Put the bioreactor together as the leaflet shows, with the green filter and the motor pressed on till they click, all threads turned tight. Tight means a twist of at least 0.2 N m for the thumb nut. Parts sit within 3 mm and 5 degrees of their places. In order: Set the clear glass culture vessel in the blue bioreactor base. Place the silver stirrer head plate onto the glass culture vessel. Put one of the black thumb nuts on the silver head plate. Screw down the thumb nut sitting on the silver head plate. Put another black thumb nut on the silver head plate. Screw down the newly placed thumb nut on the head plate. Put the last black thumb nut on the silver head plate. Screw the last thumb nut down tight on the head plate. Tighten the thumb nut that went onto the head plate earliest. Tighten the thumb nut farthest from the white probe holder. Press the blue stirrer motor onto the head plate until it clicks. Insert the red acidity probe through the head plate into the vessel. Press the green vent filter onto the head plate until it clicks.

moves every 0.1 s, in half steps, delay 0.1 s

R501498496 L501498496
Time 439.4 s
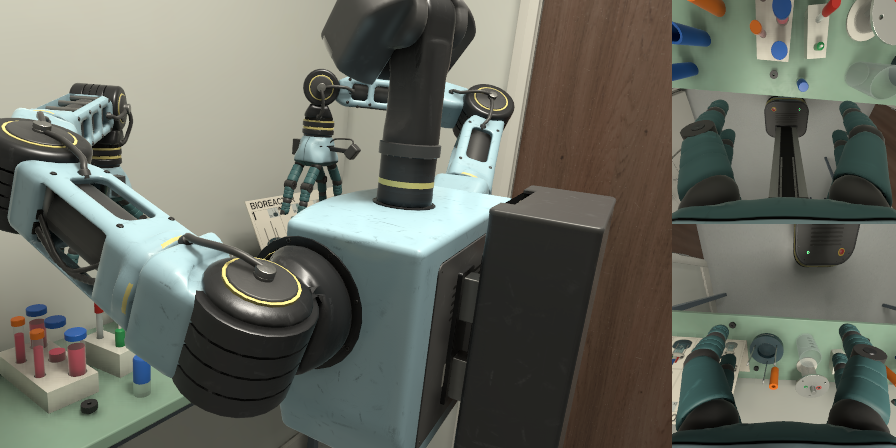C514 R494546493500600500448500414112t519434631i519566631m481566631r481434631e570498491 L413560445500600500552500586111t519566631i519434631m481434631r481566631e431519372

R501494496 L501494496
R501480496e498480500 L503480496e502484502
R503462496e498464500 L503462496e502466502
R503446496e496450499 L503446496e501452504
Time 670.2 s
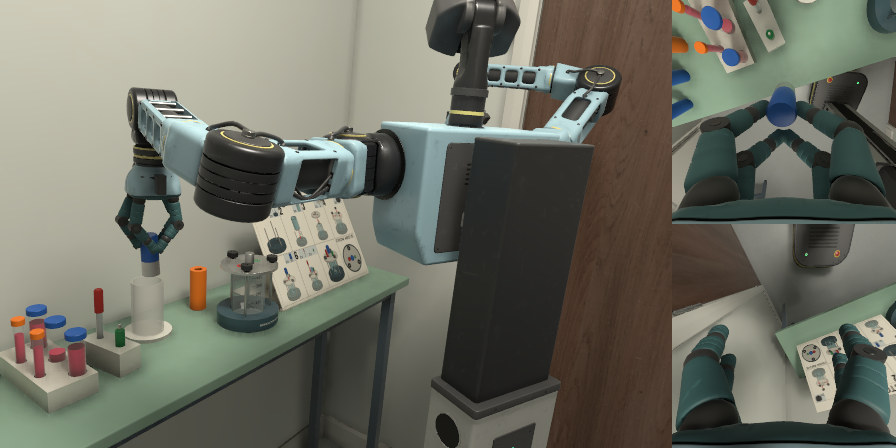C514 R585529592500600500414500449112t519434631i519566631m481566631r481434631e651480555 L429560459499600500581501559022t519517630i519479631m481496631r481504631e475519399

L551498618
L554500626
L555498629
L557498631
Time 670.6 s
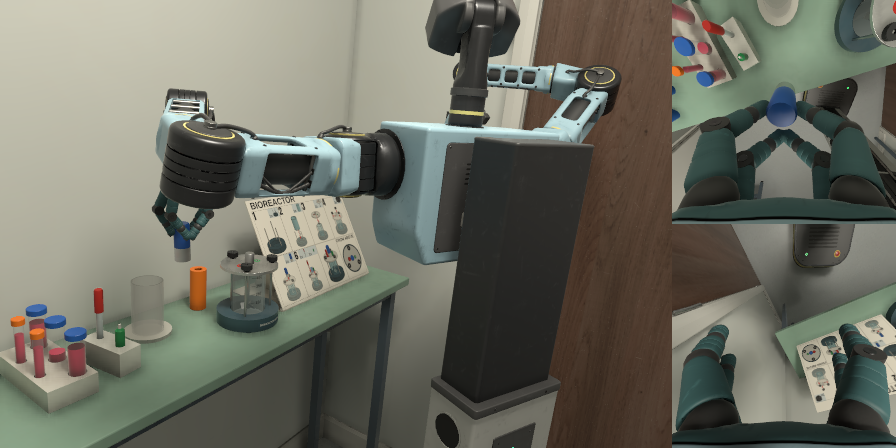C514 R584529592500600500414500449112t519434631i519566631m481566631r481434631e651480555 L438560481499600499581501559022t519517630i519479631m481496631r481504631e462518407

L557498631
L557498631
L557498631502500498500
Re502500500 L557498629e451506639
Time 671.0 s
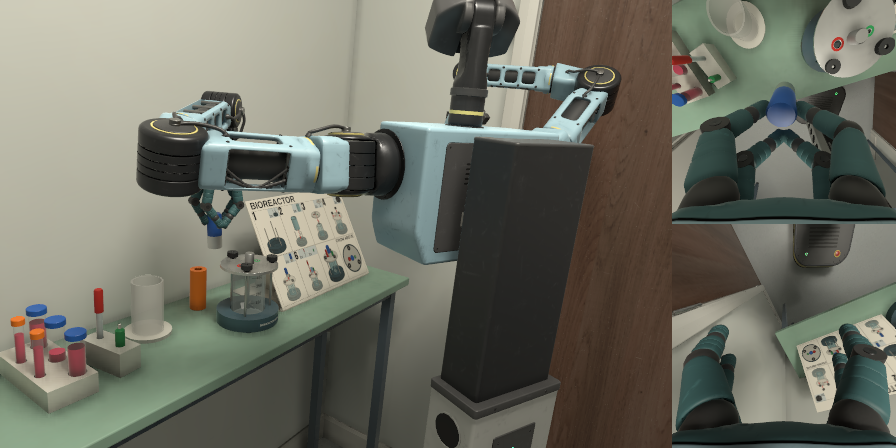C514 R584529592500600500414500449112t519434631i519566631m481566631r481434631e651480554 L447560505500600499581501559021t519517630i519479631m481496631r481504631e447519427

L554498622
L548500609
L539508586
L528518564
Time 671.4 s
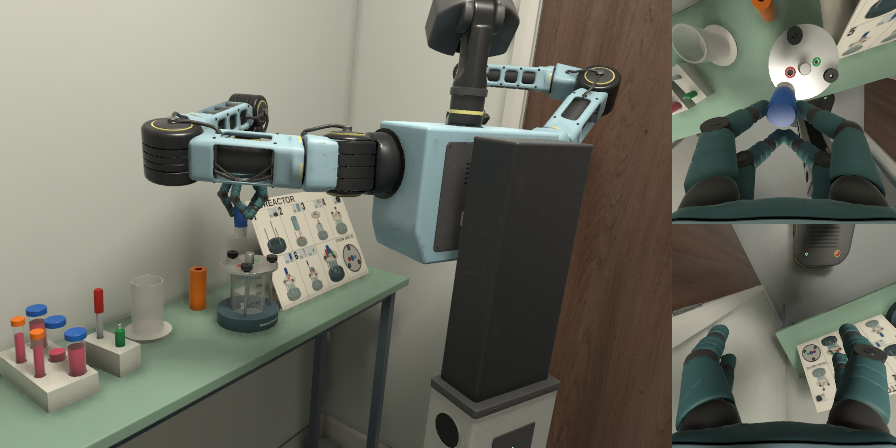C514 R585529592500600500414500449112t519434631i519566631m481566631r481434631e652480554 L456560527501600499581500559021t519517630i519479631m481496631r481504631e439520452

L517532541
L509542523
L505542511t500467481i500551456
L502532502
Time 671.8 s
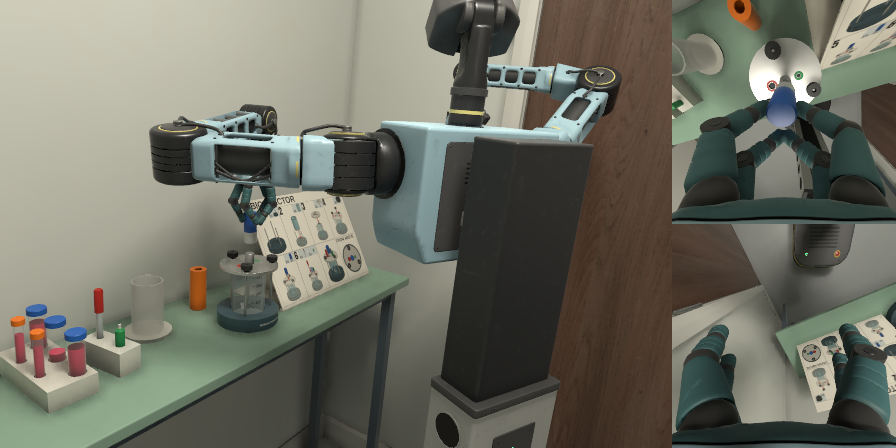C514 R585529592500600500414500449112t519434631i519566631m481566631r481434631e652480554 L460566534500600499581500559022t519517630i519479631m481496631r481504631e439522461

L500522498
L500514498
hold
hold
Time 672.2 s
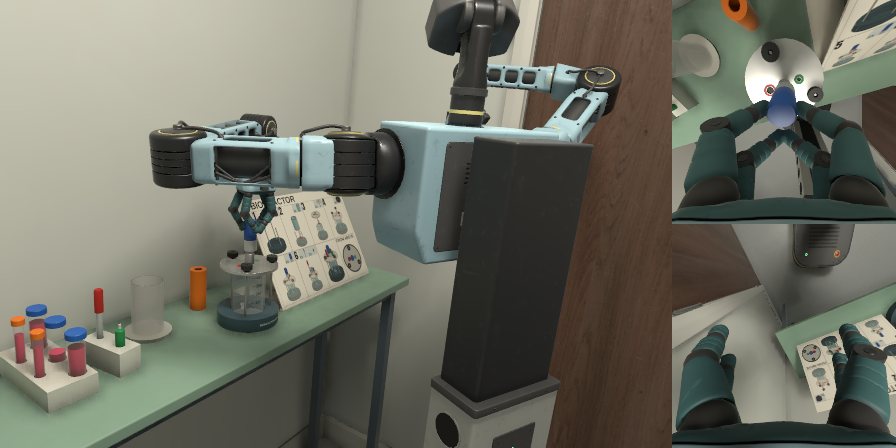C514 R585529592500600500414500449112t519434631i519566631m481566631r481434631e652480554 L460571535500600500581500559021t519517630i519479631m481496631r481504631e439524461

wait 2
L501500496
L501504496
L501508496
L502510498
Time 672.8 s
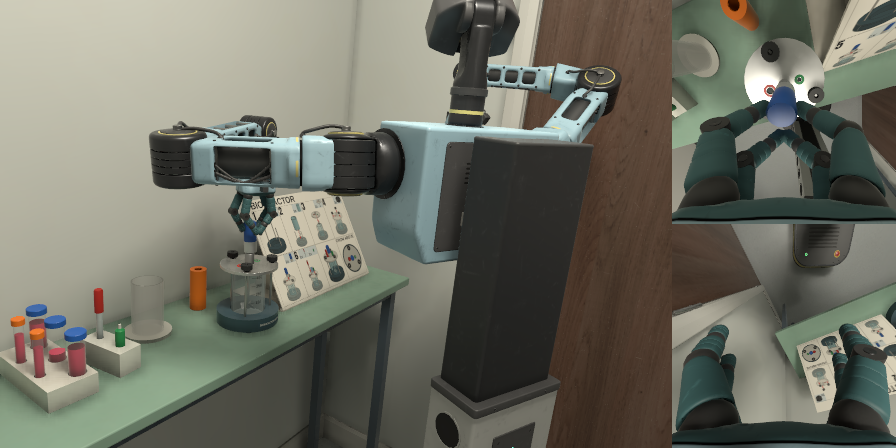C514 R585529592500600500414500449112t519434631i519566631m481566631r481434631e652480554 L460572535500600500581500559021t519517630i519479631m481496631r481504631e439524461

L502510498
L502510498
L500512498
L500512498
